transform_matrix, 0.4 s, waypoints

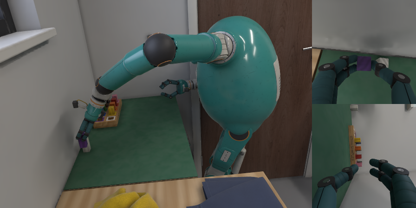R 367 -28 890, 75 66 2, -2 -1 100, 23, tips 0 -20 146, 12 19 147, -12 20 147. L 482 549 919, 48 26 -83, 48 -88 1, 23, tips 0 20 146, 12 -20 146, -12 -20 147. Base. Camera -184 1209 1415, 40 -82 -41, -91 -40 -10
right matrix: -0.661 -0.016 0.750 0.367 0.751 -0.010 0.661 -0.028 -0.003 1.000 0.018 0.890; gripper: 0.023; thumb: 0.000 -0.020 0.146; index: 0.012 0.019 0.147; middle: -0.012 0.020 0.147
left matrix: 0.730 0.482 0.485 0.482 0.405 -0.876 0.261 0.549 0.550 0.006 -0.835 0.919; gripper: 0.023; thumb: 0.000 0.020 0.146; index: 0.012 -0.020 0.146; middle: -0.012 -0.020 0.147
base: 0.000 0.000 0.000

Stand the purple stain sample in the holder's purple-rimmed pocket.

right matrix: -0.661 -0.015 0.750 0.367 0.751 -0.009 0.661 -0.028 -0.003 1.000 0.018 0.889; thumb: 0.000 -0.021 0.146; index: 0.012 0.020 0.147
left matrix: 0.739 0.463 0.490 0.540 0.389 -0.887 0.250 0.414 0.551 0.006 -0.835 0.937; gripper: 0.008; thumb: 0.000 0.007 0.141; index: 0.012 -0.010 0.144; middle: -0.012 -0.008 0.143
